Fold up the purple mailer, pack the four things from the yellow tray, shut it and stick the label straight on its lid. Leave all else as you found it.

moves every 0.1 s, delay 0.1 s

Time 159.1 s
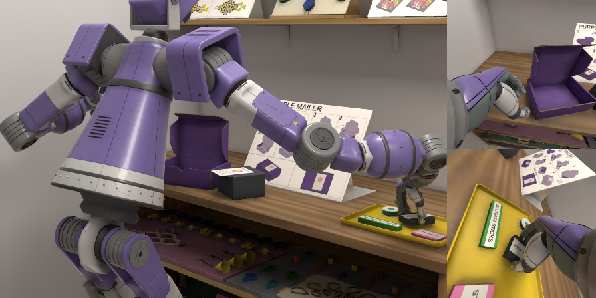C511 R625623647523597507469500595050t515511624i523576626m506576625r490540563e554572608 L430599770554582479464500407032t515476625i524430626m506430625r490460566e353577697

R497457502t501518498r500500497
R488461510500498500500r500501497
R477468519500495500500
R466481527500493500500
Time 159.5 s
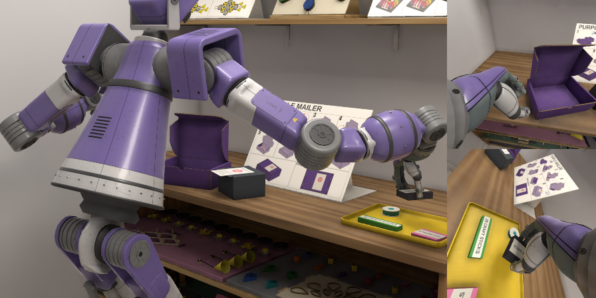C511 R621607650523597507467501594049t515510624i523574625m506575626r490541559e554569603 L430599770554582479464500407032t515476625i524430626m506430625r490460566e353577697

R460493532501492501500r500501498
R456499534501491501500
R455500536500491501500
R456499535500491500500r500501499
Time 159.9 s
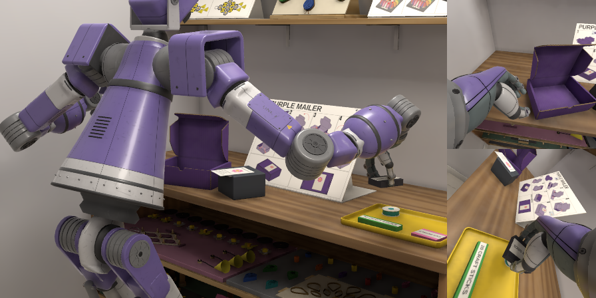C511 R604603663522597510457500590049t515510624i523574625m506575626r490542556e549574600 L430599770554582479464500407032t515476625i524430626m506430625r490460566e353577697

R456499535501491500500
R456500535501492501500
R457500535501492501500
R456499536500491501500
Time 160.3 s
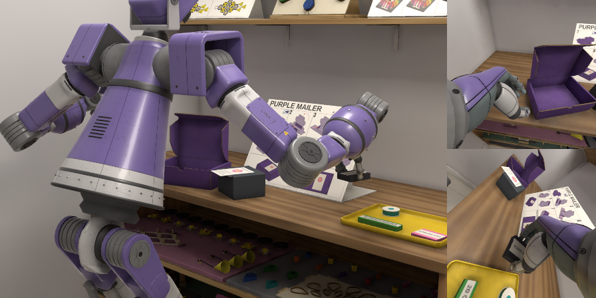C511 R586603677521597513446501584049t515510624i523574625m506575626r490543556e545579602 L430599770554582479464500407032t515476625i524430626m506430625r490460566e353577697

R457499535500491501500e497511518
R457499535501491501500e497512521
R456499535501491500500e497511523
R456499535500492500500e498510525
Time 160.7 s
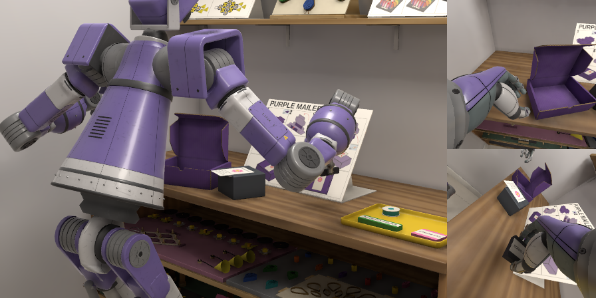C511 R567602692519597515436500577049t515510624i523574625m506575626r490543556e544583609 L430599770554582479464500407032t515476625i524430626m506430625r490460566e353577697

R456498535500492500500e498509528
R456499536501491501500e497509530
R457499535501491501500e495509532
R456499534501491500500e493508535
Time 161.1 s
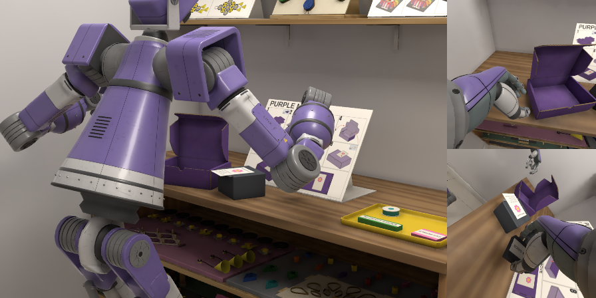C511 R549602707517597517427500568049t515510624i523574625m506575626r490543556e543587621 L430599770554582479464500407032t515476625i524430626m506430625r490460566e353577697

R456499535500492500500e492507537
R456498535500492500500e491506538
R457499535500492501500e489505539
R457499535501491501500e487503539
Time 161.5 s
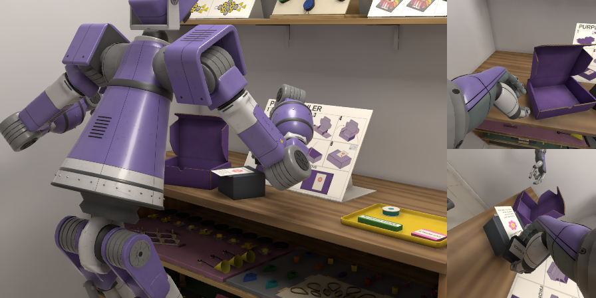C511 R530602722515597519419501559049t515510624i523574625m506575626r490543556e540590636 L430599770554582479464500407032t515476625i524430626m506430625r490460566e353577697

R457499535501491500500e485501539
R456499534501492500500
R455500533500492500500
R454503530e485496531
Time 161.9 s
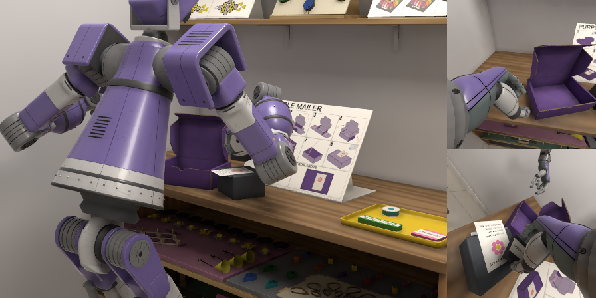C511 R512601736512597521413500549049t515510624i523574625m506575626r490543556e534591653 L430599770554582479464500407032t515476625i524430626m506430625r490460566e353577697

R452506529501497500500e493491526
R451508527e500487523
R451510526e495488525
R452509526
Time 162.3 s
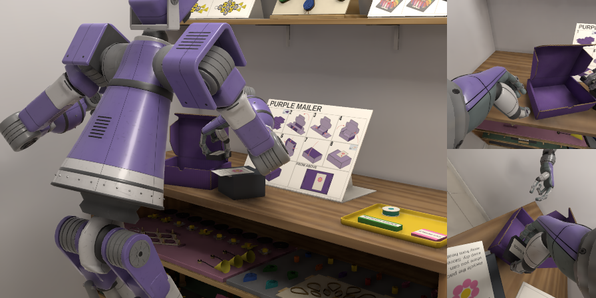C511 R492604748512597521411501545049t515510624i523574625m506575626r490543556e530587666 L430599770554582479464500407032t515476625i524430626m506430625r490460566e353577697

R453507528
R455504530t500519498i500491499
R458502530e478485530
R467501525e489481526
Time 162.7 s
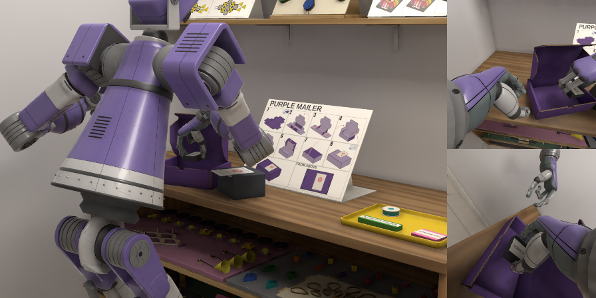C511 R472607760511597521411501545049t515510624i524574626m506575626r490543556e520584678 L430599770554582479464500407032t515476625i524430626m506430625r490460566e353577697

R478500517e496483518
R489500509e498491509
R496500503e500497503
hold
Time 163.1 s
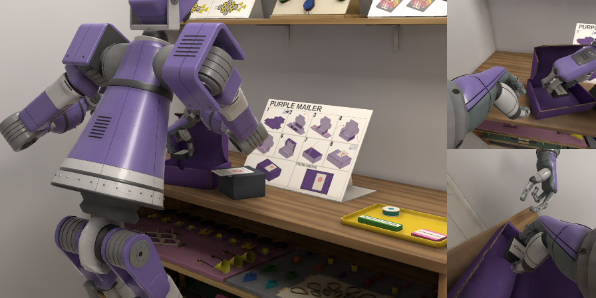C511 R464607767512597522411501545049t515510624i524574626m506575626r490543556e517577686 L430599770554582479464500407032t515476625i524430626m506430625r490460566e353577697

hold
R502511502e503499499
R503523505e505497500
R504531506e507495501
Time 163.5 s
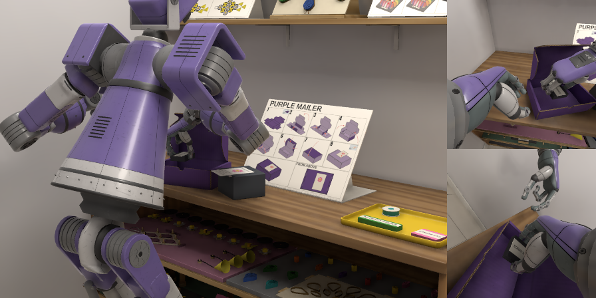C511 R464610767511597522411500545049t515510624i524574626m506575626r490543556e517577686 L430599770554582479464500407032t515476625i524430626m506430625r490460566e353577697

R503533506e506494502
R502530504e505495502
R501525502e503497502
R501517500e502498501
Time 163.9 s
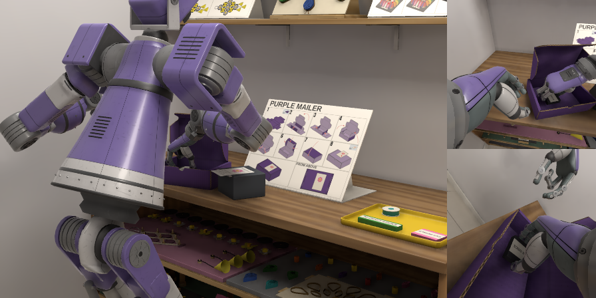C511 R465623769511597522411500545049t515510624i524574626m506575626r490543556e520575687 L430599770554582479464500407032t515476625i524430626m506430625r490460566e353577697

R500512500e501498501
R500506500e501499501
Rt502519498i499491498m499490497
hold
